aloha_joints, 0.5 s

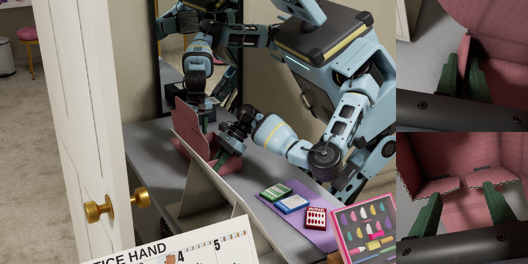R joints 130 16 -110 85 100 -72 -32, 548 -56 73, 2 1 -100, 99 15 3, 55. L joints 80 35 -65 117 20 -92 72, 557 160 44, 65 8 -75, 13 -99 0, 13. Torso joints 352. Base. Camera 1030 1489 875, -27 -85 -44, -95 32 -3
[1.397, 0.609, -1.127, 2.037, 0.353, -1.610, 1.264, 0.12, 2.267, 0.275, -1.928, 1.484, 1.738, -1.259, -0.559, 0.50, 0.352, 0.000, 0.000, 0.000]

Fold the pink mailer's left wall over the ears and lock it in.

[1.387, 0.612, -1.129, 2.013, 0.359, -1.588, 1.256, 0.04, 2.245, 0.265, -1.939, 1.465, 1.736, -1.253, -0.571, 0.52, 0.351, 0.000, 0.000, 0.000]
